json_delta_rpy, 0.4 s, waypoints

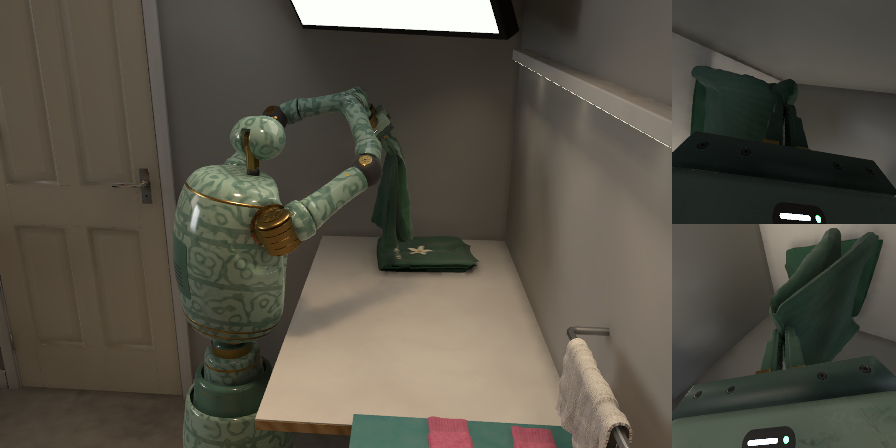R 590 51 1247, 67 -3 -74, -69 32 -65, 6. L 681 241 1246, 70 6 -72, 69 -34 64, 5. Base. Camera -415 -1730 1708, 39 86 -33, 91 -41 -1

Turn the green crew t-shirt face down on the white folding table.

{"right": {"position": {"x": -0.1, "y": -0.2, "z": 0.1}, "grip": 0.04}, "left": {"position": {"x": -0.1, "y": 0.1, "z": 0.1}, "grip": 0.00}, "base": {"forward": -0.1, "left": 0.2, "turn_left": 0.0}}
